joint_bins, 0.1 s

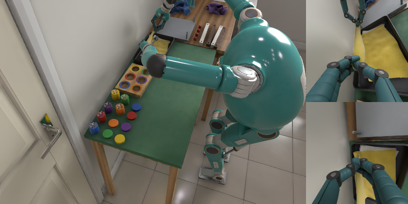R joints 110 82 -86 100 83 -63 -134, 614 -315 103, 39 1 -92, -92 -1 -39, 0, tips 0 -1 144, 12 -4 144, -12 2 147. L joints 122 44 -107 94 21 -7 127, 606 -112 105, 40 -77 -50, -78 1 -62, 0, tips 0 -2 141, 12 -1 145, -12 -3 146. Torso joints 389. Base. Camera 181 1010 1009, 21 -62 -76, -94 -33 1

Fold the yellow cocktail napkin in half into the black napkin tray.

129 127 128 125 128 129 129 0 128 128 128 128 128 128 128 128 128 121 128 136 127 119 122 123 0 128 128 128 128 128 128 128 128 128 128 128 128 128
